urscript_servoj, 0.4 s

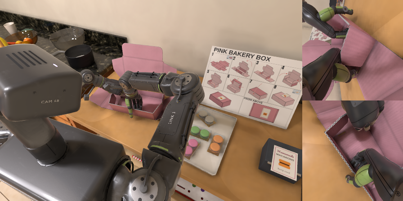R joints 100 4 -109 85 92 -66 58, 437 71 28, -39 -17 -90, 83 37 -43, 35, tips 16 24 124, 20 75 125, 4 73 125, -13 73 122, -28 75 110. L joints 79 58 -91 98 102 -33 -77, 551 196 29, 59 -3 -81, 6 100 1, 0, tips 16 -42 122, 19 -55 125, 4 -53 124, -13 -51 122, -27 -52 109. Torso joints 387. Base. Camera -79 -308 714, 64 33 -69, 40 -92 -7
servoj([1.7452, 0.0616, -1.9098, 1.4825, 1.6036, -1.1445, 1.0071]) # right
rq_move(162) # right
set_thumb([0.016, 0.024, 0.124]) # right
set_index([0.020, 0.075, 0.125]) # right
set_middle([0.004, 0.073, 0.125]) # right
set_ring([-0.013, 0.073, 0.122]) # right
set_little([-0.028, 0.075, 0.110]) # right
servoj([1.3716, 1.0107, -1.5849, 1.7095, 1.7873, -0.5840, -1.3461]) # left
rq_move(255) # left
set_thumb([0.016, -0.042, 0.122]) # left
set_index([0.019, -0.055, 0.125]) # left
set_middle([0.004, -0.053, 0.124]) # left
set_ring([-0.013, -0.051, 0.122]) # left
set_little([-0.027, -0.052, 0.109]) # left
set_torso([0.387])
set_base([0.000, 0.000, 0.0000])

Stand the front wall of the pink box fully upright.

servoj([1.7316, 0.0525, -1.9096, 1.4526, 1.6064, -1.1430, 0.9838]) # right
rq_move(186) # right
set_thumb([0.016, 0.031, 0.122]) # right
set_index([0.020, 0.072, 0.125]) # right
set_middle([0.004, 0.071, 0.124]) # right
set_ring([-0.013, 0.069, 0.122]) # right
set_little([-0.028, 0.071, 0.110]) # right
servoj([1.3660, 1.0065, -1.5875, 1.6999, 1.7894, -0.5841, -1.3503]) # left
set_thumb([0.018, -0.061, 0.114]) # left
set_index([0.019, -0.039, 0.118]) # left
set_middle([0.004, -0.047, 0.121]) # left
set_ring([-0.012, -0.048, 0.120]) # left
set_little([-0.027, -0.051, 0.109]) # left
set_base([0.000, 0.000, 0.0001])
